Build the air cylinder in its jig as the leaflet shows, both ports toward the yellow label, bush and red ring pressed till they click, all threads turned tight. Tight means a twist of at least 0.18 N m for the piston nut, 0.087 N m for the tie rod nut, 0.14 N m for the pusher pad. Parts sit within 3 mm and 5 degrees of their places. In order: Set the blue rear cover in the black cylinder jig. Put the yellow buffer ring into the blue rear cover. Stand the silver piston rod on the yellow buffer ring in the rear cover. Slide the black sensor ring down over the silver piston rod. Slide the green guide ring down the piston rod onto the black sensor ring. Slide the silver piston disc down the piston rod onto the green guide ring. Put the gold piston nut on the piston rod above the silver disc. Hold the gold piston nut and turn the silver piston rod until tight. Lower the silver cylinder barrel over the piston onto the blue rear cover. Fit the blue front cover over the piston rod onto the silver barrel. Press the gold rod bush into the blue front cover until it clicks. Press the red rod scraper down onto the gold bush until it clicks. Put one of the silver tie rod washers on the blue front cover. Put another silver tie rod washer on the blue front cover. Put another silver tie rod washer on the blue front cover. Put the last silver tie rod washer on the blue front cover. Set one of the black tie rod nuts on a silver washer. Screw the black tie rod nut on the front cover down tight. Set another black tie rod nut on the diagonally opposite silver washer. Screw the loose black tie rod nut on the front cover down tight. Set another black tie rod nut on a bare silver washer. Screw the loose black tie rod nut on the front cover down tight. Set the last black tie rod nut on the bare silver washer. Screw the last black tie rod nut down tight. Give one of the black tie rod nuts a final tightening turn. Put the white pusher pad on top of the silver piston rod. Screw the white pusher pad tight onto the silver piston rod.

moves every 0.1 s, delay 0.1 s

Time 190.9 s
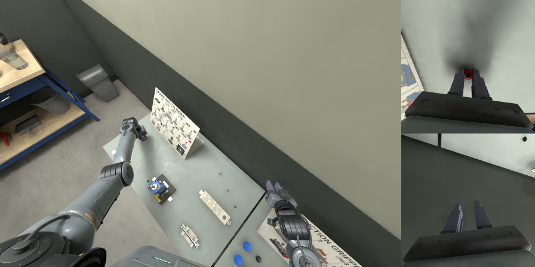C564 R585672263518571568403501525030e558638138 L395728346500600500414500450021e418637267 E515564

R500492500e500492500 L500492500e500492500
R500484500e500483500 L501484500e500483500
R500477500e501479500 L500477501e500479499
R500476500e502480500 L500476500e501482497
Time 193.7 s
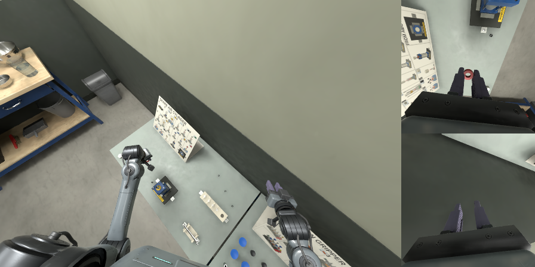C564 R585672266519571568403501526030e557637141 L420698300491599512422500437021e423651206 E515564

L524486451500496500500
L525488451499496499500
L525492451496496496500
L524496453492496493500
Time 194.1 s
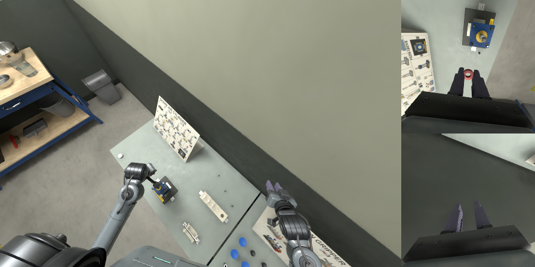C564 R585672266518571568403500526030e557637141 L431692278491599511426500433021e407642189 E515564

L521503463492496492500
L514508477494498494500
L506507489
hold
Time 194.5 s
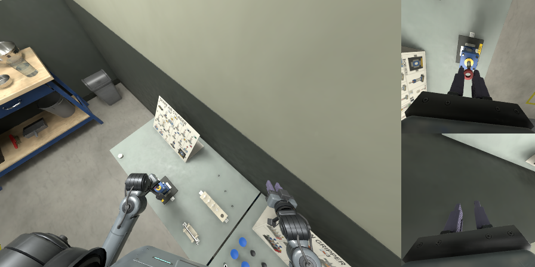C564 R585672266519571568403501526030e557637141 L438694265500600501429501429021e414638178 E515564

hold
hold
L500509500499500500500
L500519500
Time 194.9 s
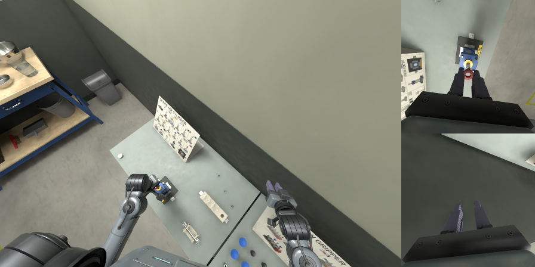C564 R585672266519571568403501526030e557637141 L438695264500600500429500429021e415638177 E515564

L501524500
L500524500
L499520500
L500514500
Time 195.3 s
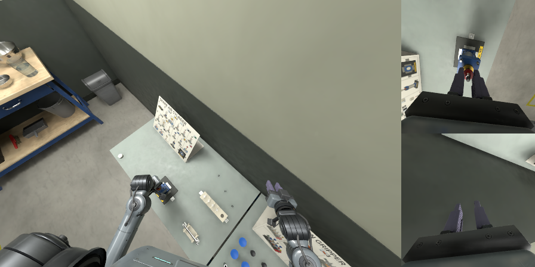C564 R585672266519571568403501526030e557637141 L438705264500600499429500429021e420639177 E515564

L500509500
L500506500
L500506500
L500508500
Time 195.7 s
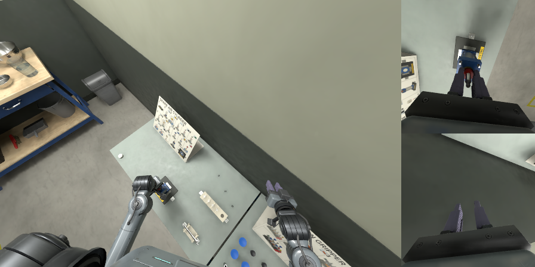C564 R585672266519571568403501526030e557637141 L438708264500600500429500429021e422639177 E515564

L500510500
L500511500
L500512500
hold
L500509499
L500505499
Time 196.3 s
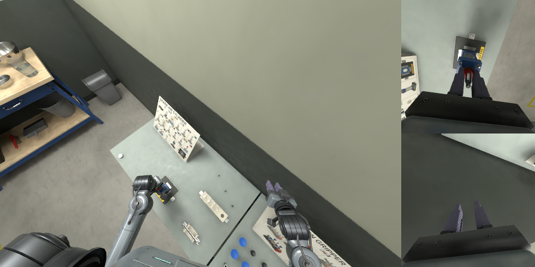C564 R585672266519571568403500526030e557637141 L438708264500600499429500429021e423639177 E515564

L500504500
L500502500
hold
hold
L500500500
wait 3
L500500500500500500511
hold
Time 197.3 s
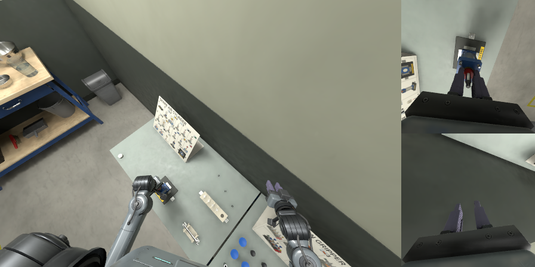C564 R585672266519571568403501526030e557637141 L438708264500600500429500429021e422639177 E515564

hold
hold
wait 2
L500497500
L500490500
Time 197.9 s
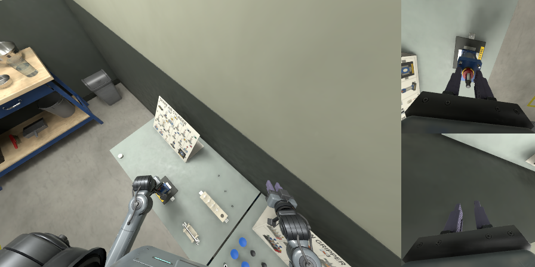C564 R585672266519571568403501526030e557637141 L438708264500600500429500429032e422639177 E515564

L500482500
L499475500
L500471502501501501492
L501472504503504503500
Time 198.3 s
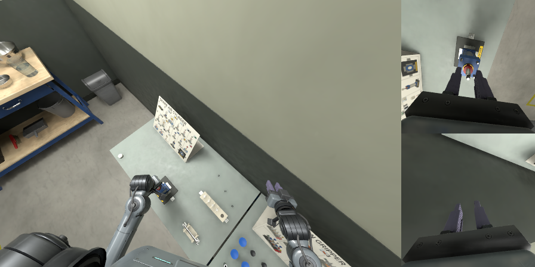C564 R585672266519571568403501526030e557637141 L438701264500600500429500429032e418638177 E515564

L503478508505510504500
L508487514507518505500
L512496520508524505500
L514503522504528502500
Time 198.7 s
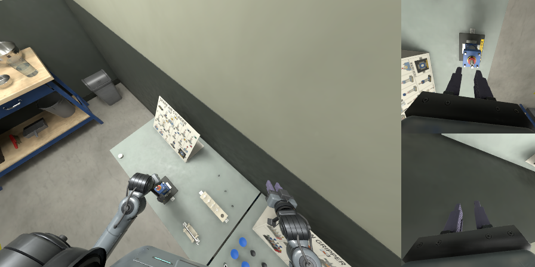C564 R585672266519571568403501526030e557637141 L440691268494600508419500442024e400637184 E515564

L517510522500531500500
L519515521498531499500
L516518521498530499500
L516522520497530500500
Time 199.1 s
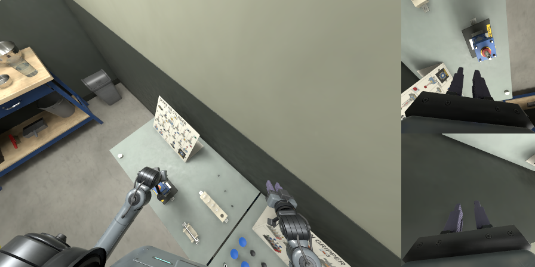C564 R585672266519571568403501526030e557637141 L447695278498599512401500483024e408643190 E515564

L516528519496530501500
L514534520495529501500
L513539517494526501500
L510542513495521502500
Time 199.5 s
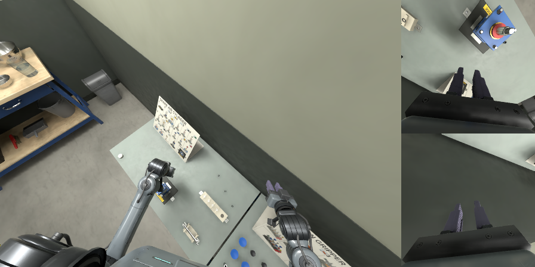C564 R585672266519571568403501526030e557637141 L454707286501600506404500528024e423649197 E515564

L506541509497514502500
L502533504498507501500
L501522501499503500500
L501510500
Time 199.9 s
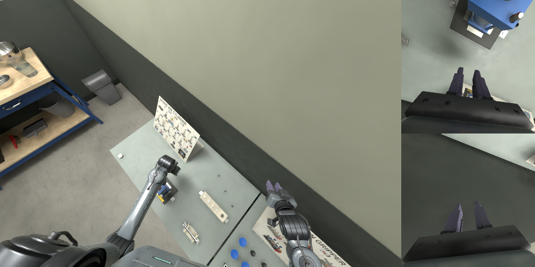C564 R585672266519571568403501526030e557637141 L457725290500600500413500549024e425651208 E515564

hold
L500500500
hold
B499498498
B493491491
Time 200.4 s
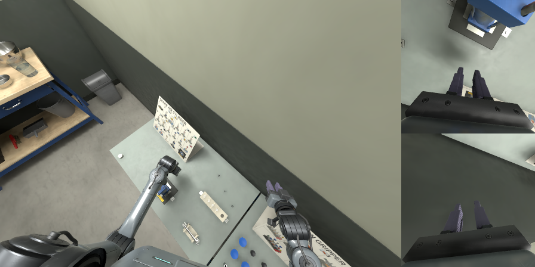C564 R585672266519571568403501526030e557637141 L457727290500600500413500550024e425651209 E515564

B484481481
B475470471
B468461462
B464456457
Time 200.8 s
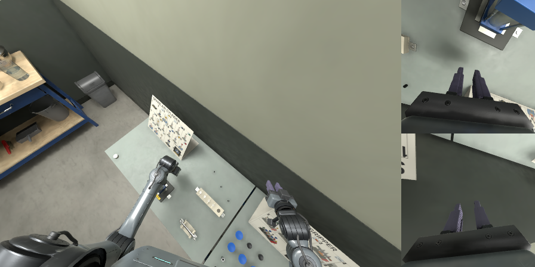C564 R589672259519571568404500526030e561637134 L461727284500600500414500551024e429651202 E515564

B463455455
B464457457
B468462461
B474469469
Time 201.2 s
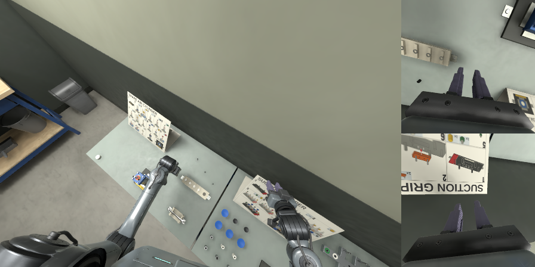C563 R586672264519571568404501527030e556637139 L458728290500600499414500551024e425652209 E515564

B482479479
B492490490
hold
hold
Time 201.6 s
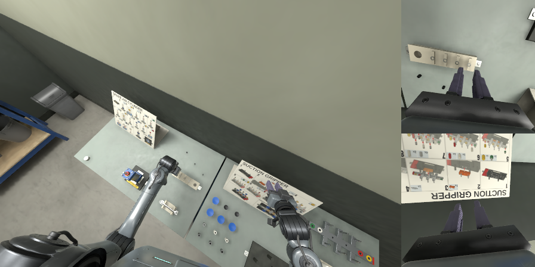C564 R583671268518571568403501525030e555636143 L455727291500600499413500549024e423651210 E515564

hold
hold
hold
hold
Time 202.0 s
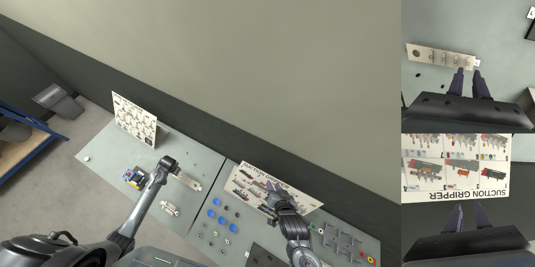C564 R582671268518571568403501525030e555636143 L454727291500600500413500549024e423651209 E515564

L500507500
L500516500
L501524500
L501529500501501500500
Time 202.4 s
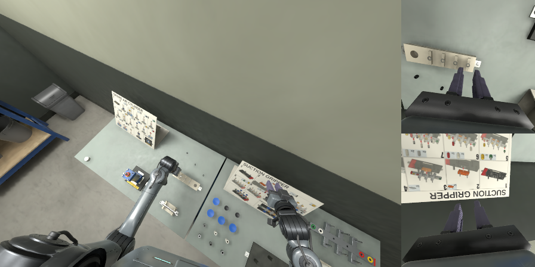C564 R582671268518571568403501525030e555636143 L454730291500600499413500549024e423651210 E515564

L500524499
L500516500
L500508500
hold
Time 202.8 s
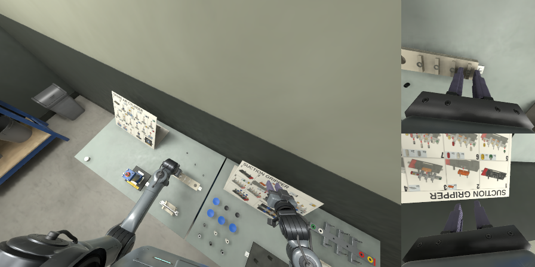C564 R582671268518571568403501525030e555636143 L454740291500600500413500550024e422651214 E515564

hold
L500500500500500500485
hold
hold
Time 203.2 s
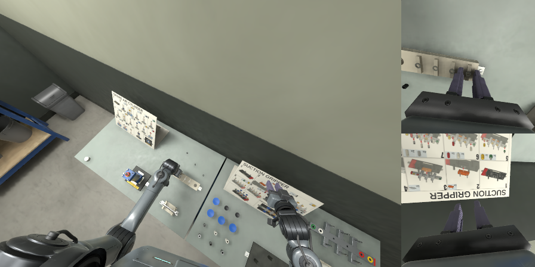C564 R582671268518571568403501525030e555636143 L454741291500600500413500550024e422651214 E515564

hold
L500499500500500500497
hold
L500500500
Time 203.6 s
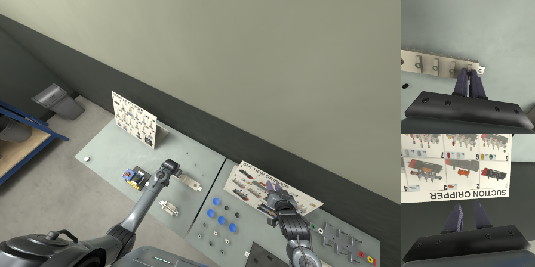C563 R582671268518571568403501525030e555636143 L454741291500600500413500550011e422651214 E515564

hold
hold
L500491500500499499500
L497481500500497499500
L487472498500488500500
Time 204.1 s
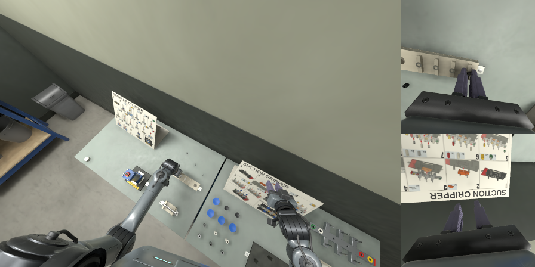C563 R582671268518571568403501525030e555636143 L454739291500600500413500550011e422651213 E515564

L475466497500478500500
L467465496501472500500
L464467496502468500500
L463469496503466500500
